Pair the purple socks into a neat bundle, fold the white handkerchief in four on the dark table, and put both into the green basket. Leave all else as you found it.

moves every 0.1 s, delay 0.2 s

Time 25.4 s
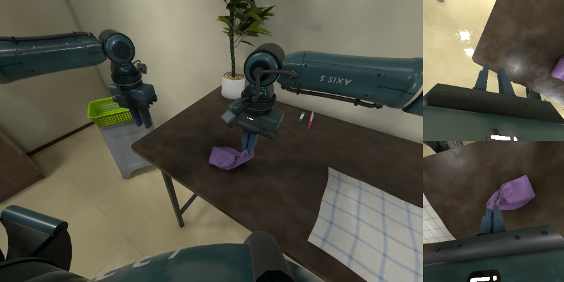C543 R521582331500600499416500554004e584526292 L446581354500600500595500468022e392525302

R476519516501498500500
R485521510
R492519505
R497512502
R499504501500500500518
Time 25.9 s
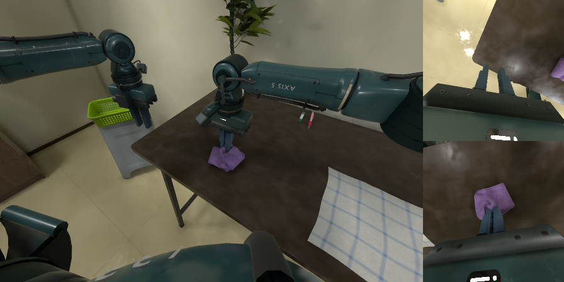C543 R510590338500600500414501552004e572531296 L446581354500600500595500468022e392525302

hold
hold
hold
hold
hold
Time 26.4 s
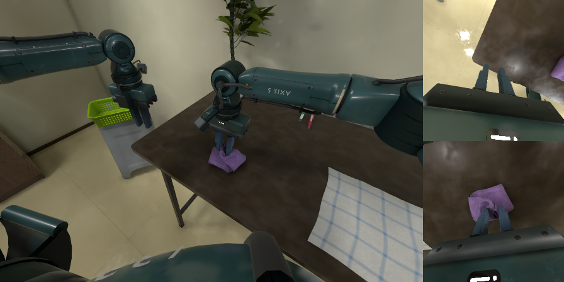C543 R510592338500600500414500552022e571533296 L446581354500600500595500468022e392525302

R491499505
R484498511500500500514 L501500500500500500514
R485496512500502500500 L505500500500498500500
R494492511501504500500 L512500500500494500500
R513485508501509500500 L525500500500487500500
R533480504500513500500 L536499501500481500500
